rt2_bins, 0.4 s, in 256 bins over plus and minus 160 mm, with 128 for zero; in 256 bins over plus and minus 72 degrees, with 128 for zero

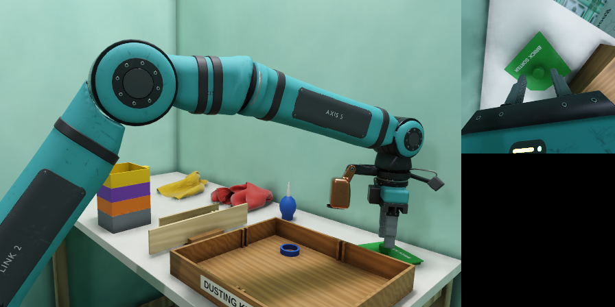R 647 -654 48, 0 0 -100, -99 -14 0, 49. Camera -211 -584 367, 93 32 -17, 33 -94 2

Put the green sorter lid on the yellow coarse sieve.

0 128 128 124 128 128 128 141
